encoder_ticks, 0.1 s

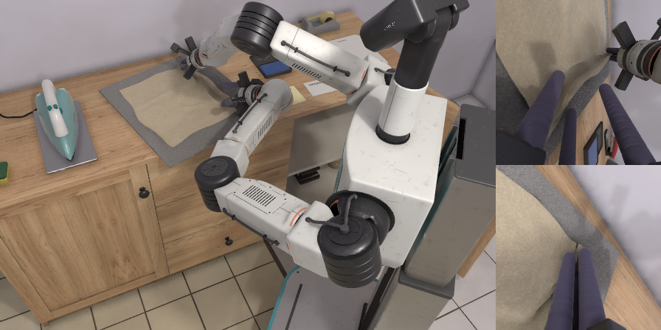R joints 116 -11 -35 89 152 -17 -13, 789 -497 834, 66 -39 -64, 55 -32 77, 9. L joints 72 -18 85 78 -12 87 148, 572 -386 847, 78 -37 -50, 45 -21 87, 58. Torso joints 646. Camera 101 748 1855, 22 -63 -74, -94 -35 2
3372,1920,1646,3064,3774,1850,1900,9,2868,1844,3020,2937,1911,3036,3727,58,646

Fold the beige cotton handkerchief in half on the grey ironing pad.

3372,1920,1646,3064,3774,1850,1900,7,2863,1843,3017,2933,1909,3032,3730,58,646
